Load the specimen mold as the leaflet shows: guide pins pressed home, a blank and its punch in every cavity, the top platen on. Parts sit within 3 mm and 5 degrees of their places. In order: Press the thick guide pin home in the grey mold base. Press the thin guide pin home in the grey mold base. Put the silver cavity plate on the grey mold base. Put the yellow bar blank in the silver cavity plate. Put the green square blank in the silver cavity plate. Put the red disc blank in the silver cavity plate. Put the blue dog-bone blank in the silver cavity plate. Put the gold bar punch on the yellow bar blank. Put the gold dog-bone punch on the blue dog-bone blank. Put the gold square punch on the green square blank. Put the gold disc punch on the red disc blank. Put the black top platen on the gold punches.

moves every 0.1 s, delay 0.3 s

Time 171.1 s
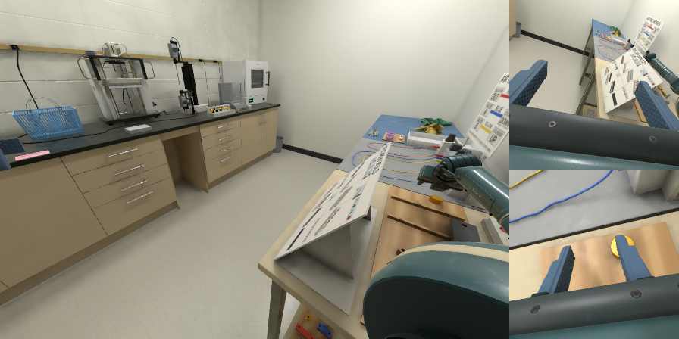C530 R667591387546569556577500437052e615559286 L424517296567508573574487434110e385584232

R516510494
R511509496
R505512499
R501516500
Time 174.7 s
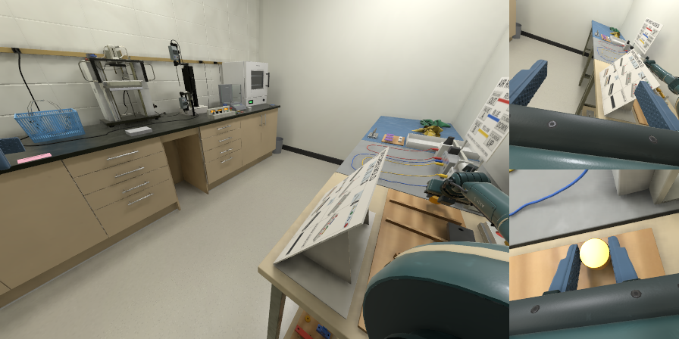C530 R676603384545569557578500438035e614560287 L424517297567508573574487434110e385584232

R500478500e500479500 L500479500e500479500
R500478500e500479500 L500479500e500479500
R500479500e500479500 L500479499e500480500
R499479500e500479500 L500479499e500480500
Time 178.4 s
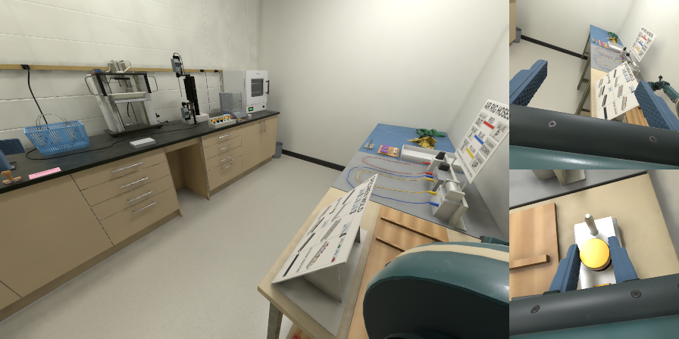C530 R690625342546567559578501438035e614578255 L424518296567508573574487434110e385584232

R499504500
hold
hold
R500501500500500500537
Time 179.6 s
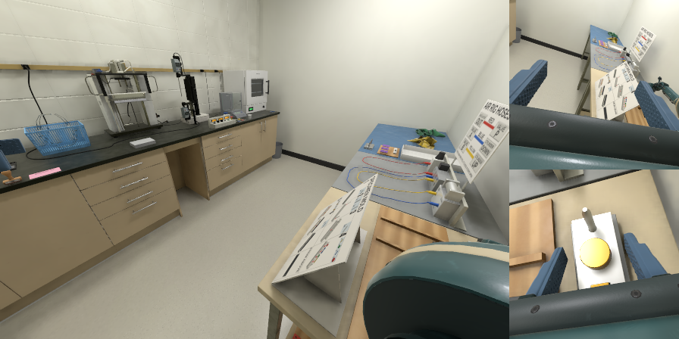C530 R690627341546567558578501438072e613579256 L424518296567508573574487434110e385584232

R500491500
R498482501
R487476504502496498500
R474474509505491497500
R460478512507489496500
R449481512508490495500
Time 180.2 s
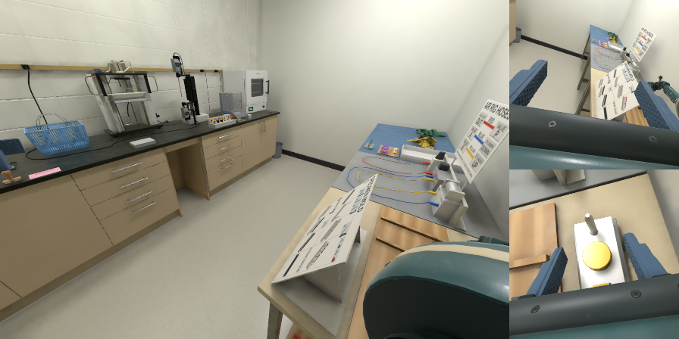C530 R690623342546567558578501438072e614578254 L424518296567508573574487434110e385584232

R445485503506497496500e479524472
R447486491502506499500e473530476
R457488472497513503500
R466494456491516507500
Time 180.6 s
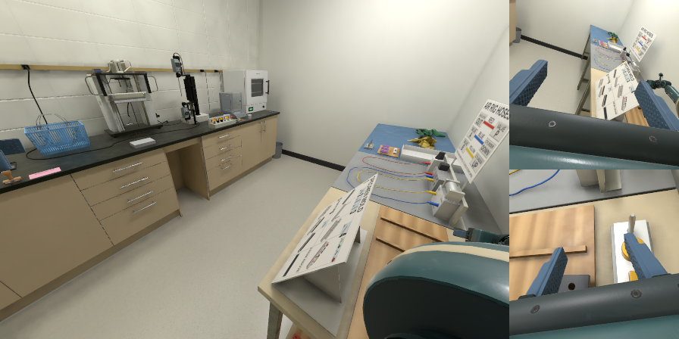C530 R673613346541558570586501449072e611580243 L424518296567508573574487434110e385584232

R470506453487512511500
R470517458485505513500
R472523470487501512500
R475525481490499510500
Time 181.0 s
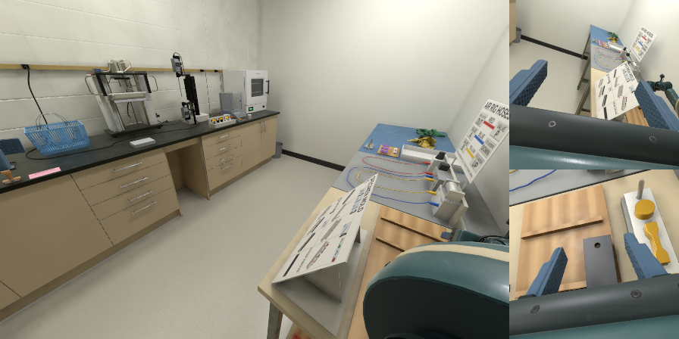C530 R653608334549563561577501436072e600590232 L424517296567508573574487434110e385584232

R481522490493498507500
R488516496495498504500
R494509498
R498503500499500501500
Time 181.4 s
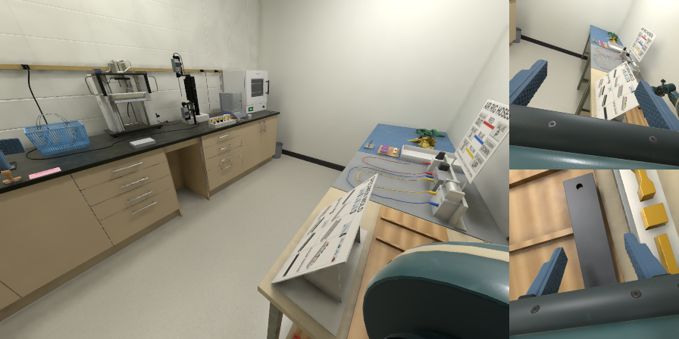C530 R641617320539580545574501433072e598589225 L424517296567508573574487434110e385584232

hold
R500500500
R500501500
R500507500
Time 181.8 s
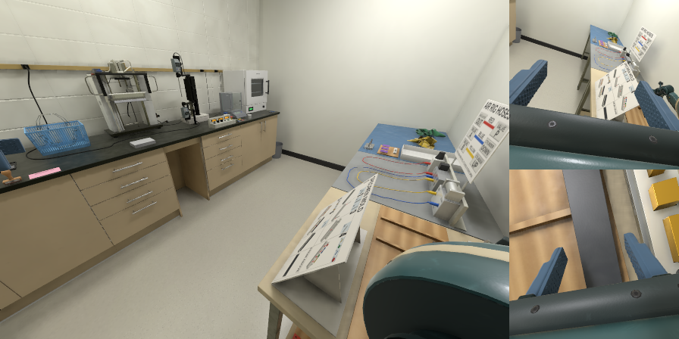C530 R638622319536583542575501434072e597589224 L424517296567508573574487434110e385584232

R499514500501500501500
R499518500
R499520500
R500517500
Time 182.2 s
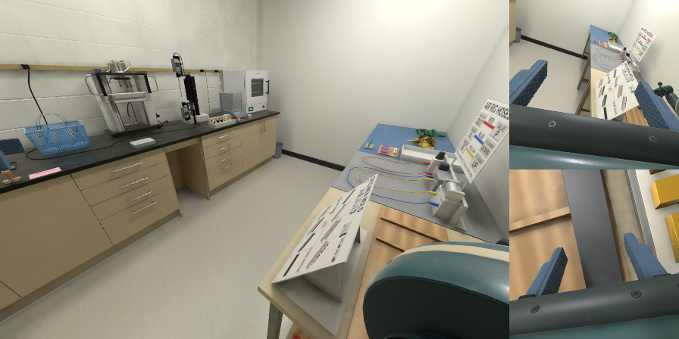C530 R638624319536583542575501434072e597589225 L424517296567508573574487434110e385584232

R500512500
R500506500
hold
hold
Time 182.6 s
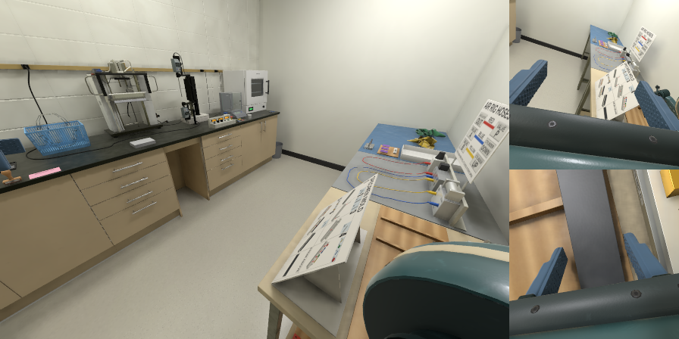C530 R637631319535583543575502434072e594592224 L424517296567508573574487434110e385584232

R500500499500500500473
hold
R500500500
hold
hold
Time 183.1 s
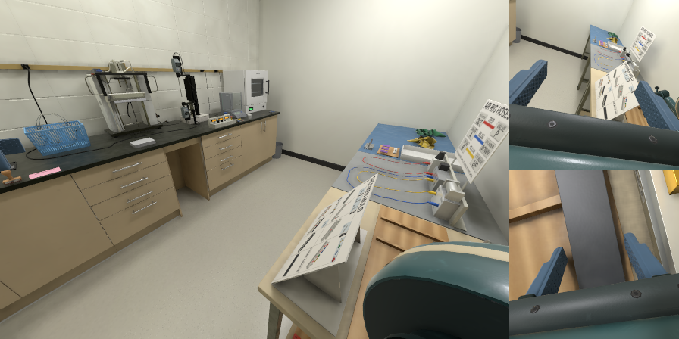C530 R637632319535583543575502434070e594592224 L424517296567508573574487434110e385584232

hold
R500499500
R500492501
R501482502e508492501
R509473509501505500500e514492512
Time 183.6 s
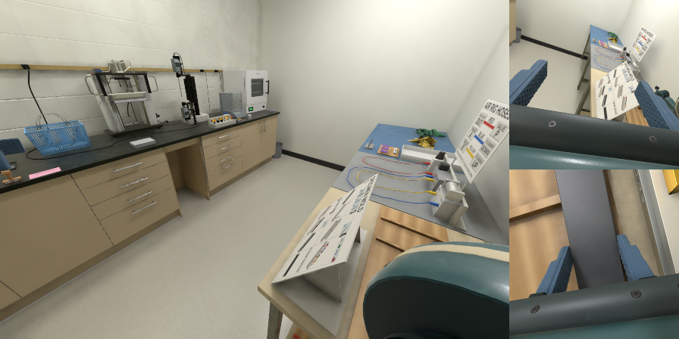C530 R637632319535583543575502434055e594592224 L424517296567508573574487434110e385584232

R518470516500511500500
R531470520499513501500
R541472518499511501500
R546478505499501501500
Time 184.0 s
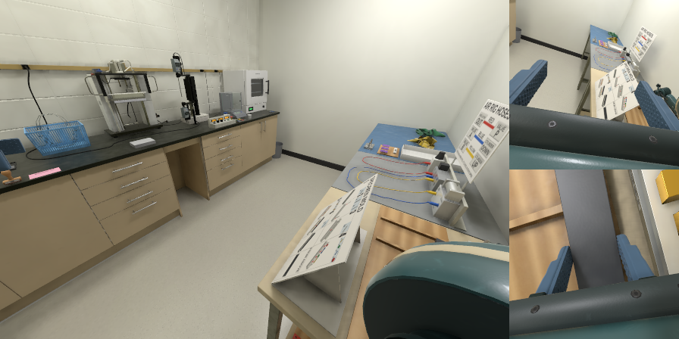C530 R639626320536584541573503432055e597590226 L424518296567508573574487434110e385584232

R544485491499490501500
R539492483499487500500
R532497482499488500500
R522500487500492500500
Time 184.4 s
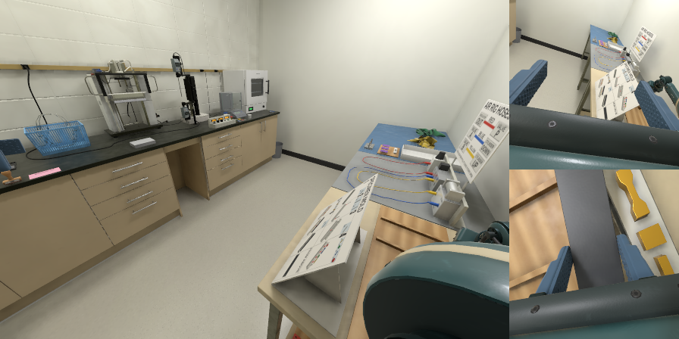C530 R656616327538586534564502423055e607585240 L424518296567508573574487434110e385584231

R515500492500496500500
R508500496
R503499498500500499500
hold
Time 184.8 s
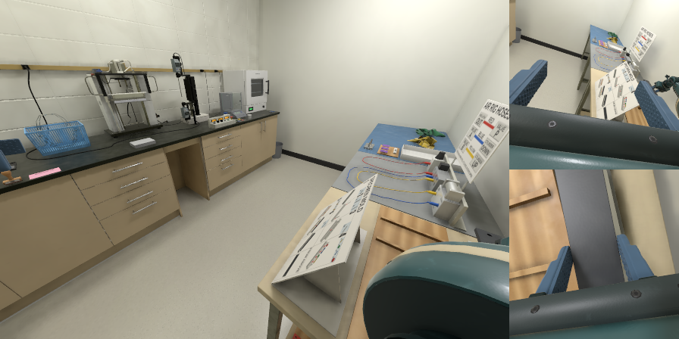C530 R670614321531587539576502436055e610580239 L424518296567508573574487434110e385584232

hold
hold
hold
R499500500
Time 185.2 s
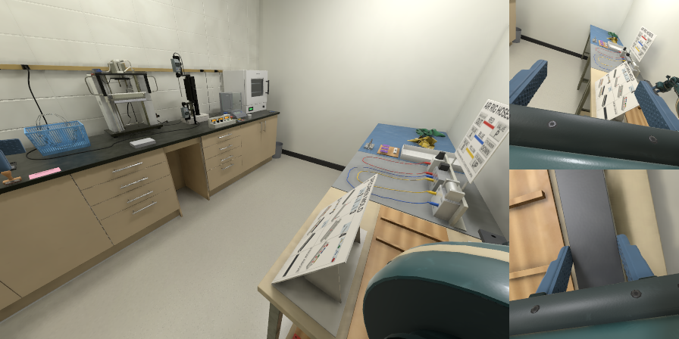C530 R673615320531587540577502436055e610579239 L424518296567508573574487434110e385584232

R498502501499500499500
R499503501
R499502500
R499502499
R499503500
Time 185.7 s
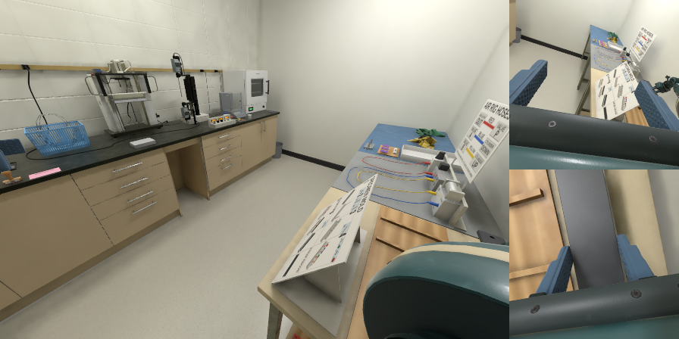C530 R672616320531587539577501436055e610580239 L424518296567508573574487434110e385584232

R500503500
R500503500
R499503499
R499503499
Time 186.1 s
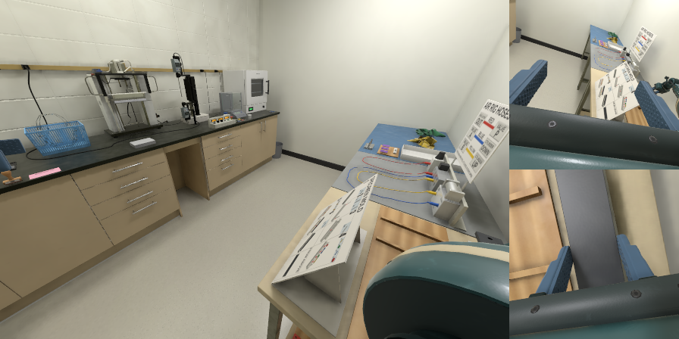C530 R672618320531587539577501436055e610580239 L424518296567508573574487434110e385584232

R499503500
R499503500
R500502500
R500502500
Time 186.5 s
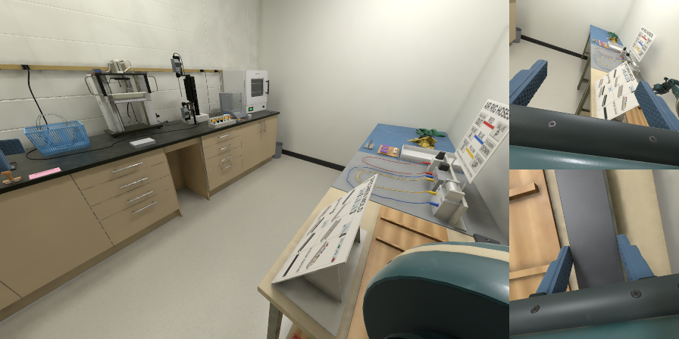C530 R672621320531587538577500437055e609581239 L424518296567508573574487434110e385584232

R499503500
R499503500
R499503500
R499503500
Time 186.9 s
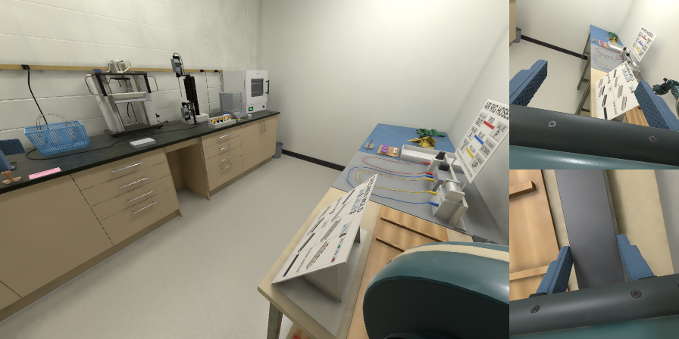C530 R672623320531587539577501437055e609582239 L424518296567508573574487434110e385584232

hold
hold
R500499500500500500500
hold
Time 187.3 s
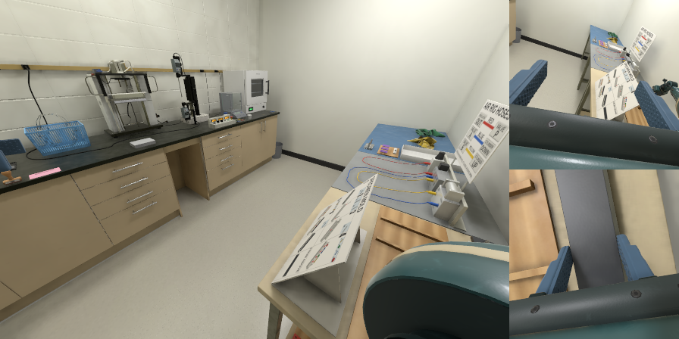C530 R672624320532586540577500437055e609583239 L424518296567508573574487434110e385584232

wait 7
R500500500500500500530
R500501500499500501500
R499503499
hold
R500501499
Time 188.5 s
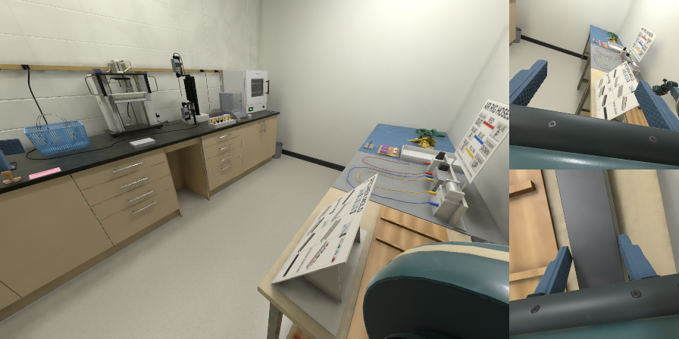C530 R672624320532586540578501437063e608583239 L424518296567508573574487434110e385584232

hold
hold
hold
R500495500
R500485500
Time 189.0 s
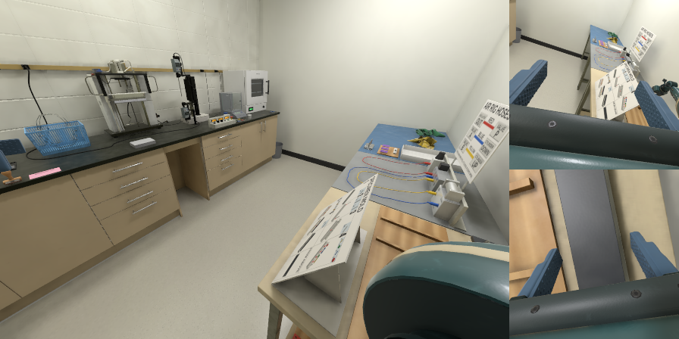C530 R672624320531586539577501437085e609582239 L424518296567508573574487434110e385584232

R502478508501505499500
R504478523501512499500
R506475535500518500500
R507469539499522501500
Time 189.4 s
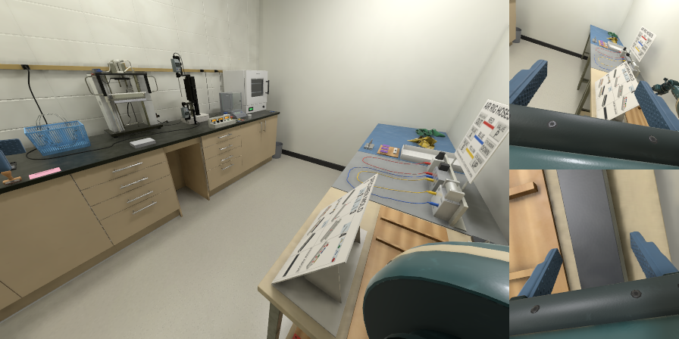C530 R672620320532586539577501436085e609581239 L424518296567508573574487434110e385584232

R507462536499516500500
R505455531500504500500
R500451517500492500500
R493451496500483500500e503492498
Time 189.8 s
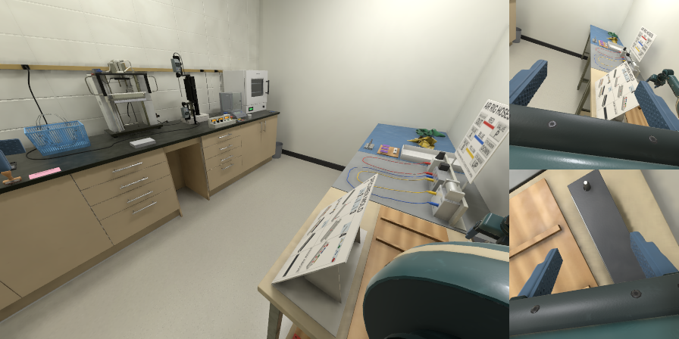C530 R675608336541586529557501418085e615576253 L424518296567508573574487434110e385584231

R488463476501481500500e496511485
R484482462501485500500e492521473
R483499459500490500500e490521466
R484509465500495500500e488520469
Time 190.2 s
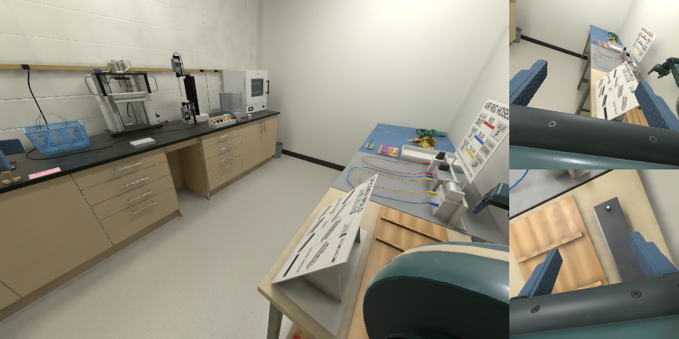C530 R674587339537586535568501427085e618568261 L424518296567508573574487434110e385584232

R488512474500498500500
R491512483
R494509491
hold
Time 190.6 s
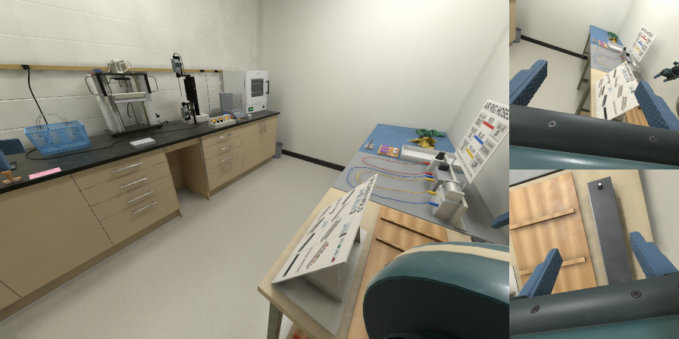C530 R667586323532586540577501436085e614577249 L424518296567508573574487434110e385584232

R500501499
hold
hold
hold
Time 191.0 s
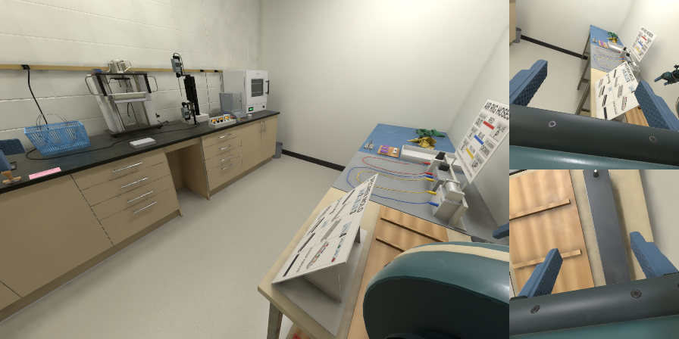C530 R665589320532586540577501436085e611580244 L424518296567508573574487434110e385584232

hold
hold
hold
hold
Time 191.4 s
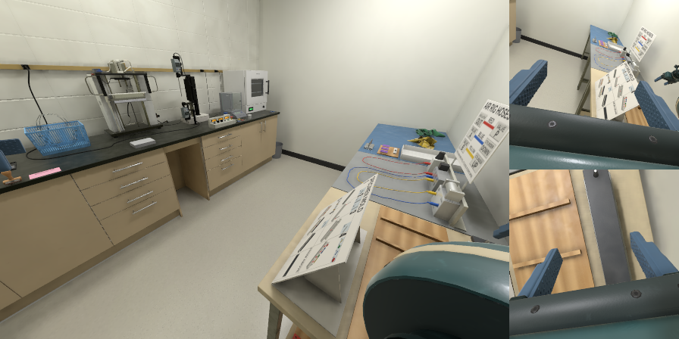C530 R665589320532586540577501436085e611580244 L424518296567508573574487434110e385584232

hold
hold
hold
hold
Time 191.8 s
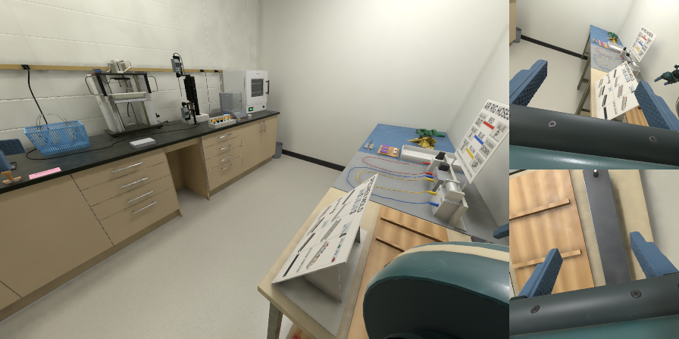C530 R665589320532586540577501436085e611580244 L424518296567508573574487434110e385584232

done
